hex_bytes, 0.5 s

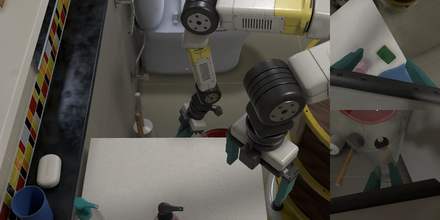R -26 1396 900, -38 91 -14, 34 0 -94, 22. L 129 781 413, 0 100 0, 68 0 -73, 110. Camera 1892, -5 80 60, 100 6 0

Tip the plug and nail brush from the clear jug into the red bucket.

81E81884E7E17C67CDFFF800800800800800800000
